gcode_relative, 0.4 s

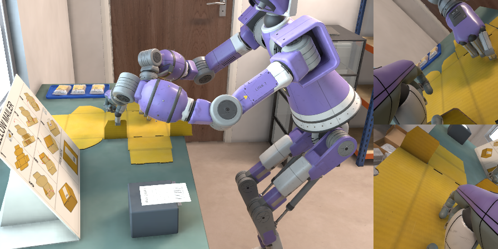R 532 -28 819, 2 -3 -100, 17 98 -3, 29, tips 16 16 107, 16 77 106, 6 44 75, -10 40 66. L 658 107 885, 22 -21 -95, -16 95 -25, 24, tips 16 -21 105, 16 -77 107, 6 -44 74, -10 -40 66. Base. Camera 612 1393 1480, -14 -89 -44, -99 14 2

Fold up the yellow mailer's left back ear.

T1 G91 G1 X0.0 Y0.0 Z0.0 A0.0 B0.0 C0.0 S39.0
T2 G91 G1 X0.2 Y-29.4 Z-22.7 A-0.6 B0.0 C-0.1 S29.8
T2 M100 (thumb) 0.1 4.6 1.2
